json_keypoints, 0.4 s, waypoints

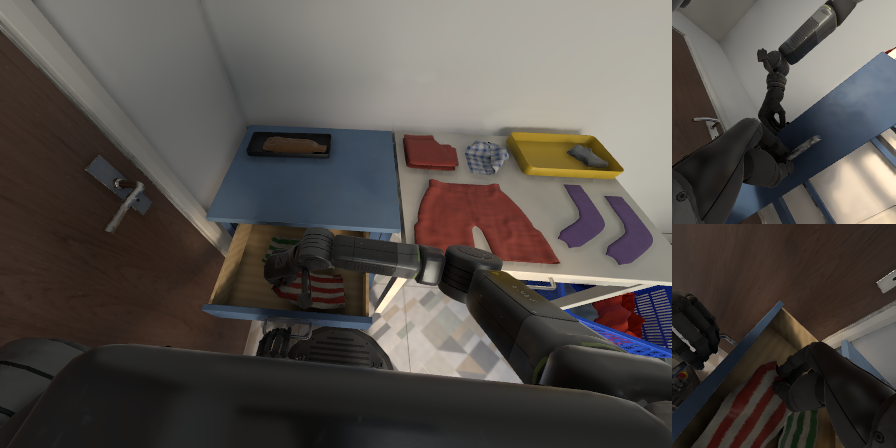R 277 170 758, 5 0 -100, -5 100 0, 0, tips 21 44 122, 24 59 127, 3 55 125, -13 49 122, -27 51 110. L 152 152 690, 89 2 -45, -45 2 -89, 0, tips 15 -41 124, 20 -50 125, 5 -45 123, -13 -49 123, -29 -53 110. Base. Head 5 55. Camera 79 7 1375, 54 5 -84, 9 -100 0
{"right": {"points": [271.2, 169.5, 878.2, 277.6, 159.7, 758.4, 276.7, 179.7, 758.4], "thumb": [21.4, 44.4, 121.8], "index": [23.7, 59.0, 126.7], "middle": [3.4, 54.9, 125.3], "ring": [-12.9, 49.4, 121.9], "little": [-27.4, 51.0, 109.6]}, "left": {"points": [44.8, 149.6, 744.0, 147.3, 152.0, 680.9, 156.3, 151.5, 698.8], "thumb": [15.0, -40.7, 124.2], "index": [20.4, -50.1, 125.4], "middle": [5.1, -45.3, 122.7], "ring": [-12.7, -48.9, 122.7], "little": [-28.7, -52.7, 109.8]}, "base": [0.0, 0.0, 0.000], "head": [0.087, 0.958]}

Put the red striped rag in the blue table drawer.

{"right": {"points": [271.8, 193.8, 852.8, 278.4, 184.3, 733.0, 277.4, 204.3, 733.0], "thumb": [19.8, 71.8, 106.6], "index": [19.4, 35.9, 116.4], "middle": [4.4, 44.9, 120.3], "ring": [-12.8, 50.1, 121.8], "little": [-27.3, 51.0, 109.6]}, "left": {"points": [42.2, 150.1, 744.2, 144.8, 151.5, 681.2, 153.8, 151.4, 699.0], "thumb": [17.8, -72.7, 108.2], "index": [19.3, -30.3, 115.5], "middle": [4.9, -40.3, 118.7], "ring": [-12.9, -46.9, 121.7], "little": [-26.8, -44.7, 106.7]}, "base": [-0.1, 0.0, 0.000]}
